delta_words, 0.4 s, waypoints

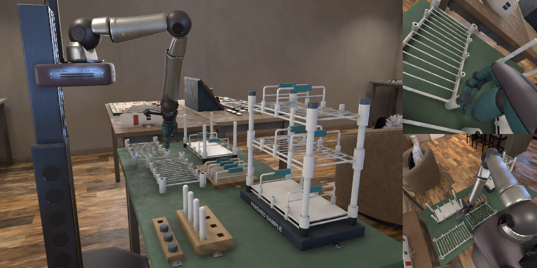R -172 389 1452, 0 100 0, -14 0 99, 17, tips 15 30 125, 24 62 126, 6 63 125, -10 42 56, -22 42 51. Base. Camera 481, 0 23 97, 100 1 0

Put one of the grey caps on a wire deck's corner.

R left 1 down 6 near 1 tipaway 0 close 15t501512497i499492498m500495498r500500501l500500500 B500500500
